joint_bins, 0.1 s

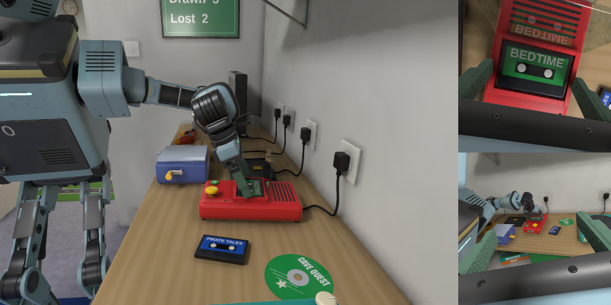R joints 90 29 -15 112 -63 72 -25, 442 -90 424, -9 99 -7, 99 10 8, 110. L joints -17 70 51 125 -126 99 89, 338 589 78, 10 41 -91, 96 -27 -1, 110. Torso joints 336. Camera 912 408 366, -92 22 -33, 23 97 0

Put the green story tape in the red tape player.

128 128 128 128 128 128 128 255 130 128 133 129 130 133 126 255 128
